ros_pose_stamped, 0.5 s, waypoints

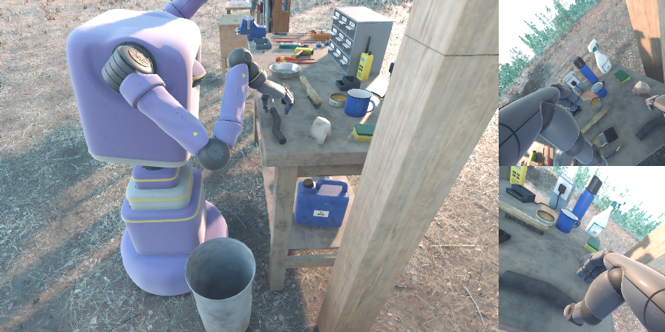R 497 -160 957, 9 9 -99, 97 -22 7, 48, tips 17 8 106, 26 72 106, 7 72 106. L 479 0 1234, 0 0 -100, -100 0 0, 83, tips 17 11 104, 26 -92 107, 7 -92 107. Camera 372 -1020 1394, 3 79 -62, 100 -4 -1
right_pose: {position: {x: 0.4973, y: -0.1599, z: 0.9568}, orientation: {x: -0.777, y: -0.626, z: -0.065, w: 0.007}}
right_gripper: {position: 0.0478}
right_thumb: {thumb_x: 0.0172, thumb_y: 0.0085, thumb_z: 0.1057}
right_index: {index_x: 0.0263, index_y: 0.0719, index_z: 0.1064}
right_middle: {middle_x: 0.0072, middle_y: 0.0719, middle_z: 0.1064}
left_pose: {position: {x: 0.4786, y: 0.0002, z: 1.2336}, orientation: {x: 0.708, y: -0.706, z: -0.001, w: 0.001}}
left_gripper: {position: 0.0826}
left_thumb: {thumb_x: 0.0168, thumb_y: 0.0108, thumb_z: 0.1042}
left_index: {index_x: 0.0263, index_y: -0.0918, index_z: 0.1065}
left_middle: {middle_x: 0.0072, middle_y: -0.0918, middle_z: 0.1065}

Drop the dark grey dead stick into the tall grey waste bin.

right_pose: {position: {x: 0.4989, y: -0.1526, z: 0.9183}, orientation: {x: -0.780, y: -0.623, z: -0.056, w: 0.014}}
right_gripper: {position: 0.0475}
right_thumb: {thumb_x: 0.0172, thumb_y: 0.0083, thumb_z: 0.1057}
right_index: {index_x: 0.0263, index_y: 0.0712, index_z: 0.1066}
right_middle: {middle_x: 0.0072, middle_y: 0.0713, middle_z: 0.1066}
left_pose: {position: {x: 0.4764, y: -0.0006, z: 1.2358}, orientation: {x: 0.708, y: -0.707, z: -0.001, w: 0.000}}
